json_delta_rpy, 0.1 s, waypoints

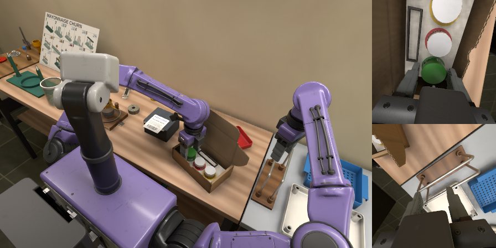R 440 -343 203, 0 0 -100, 94 -35 0, 49. L 380 -53 51, 0 0 -100, -97 24 0, 56. Base. Camera -111 -313 721, 63 37 -69, 56 -83 6

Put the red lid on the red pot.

{"right": {"position": {"x": -0.2, "y": 0.4, "z": -0.5}, "rotation": {"roll": -0.6, "pitch": 0.1, "yaw": 0.0}}, "left": {"position": {"x": 0.9, "y": 7.0, "z": 32.2}, "rotation": {"roll": -0.3, "pitch": -0.2, "yaw": -0.6}}}
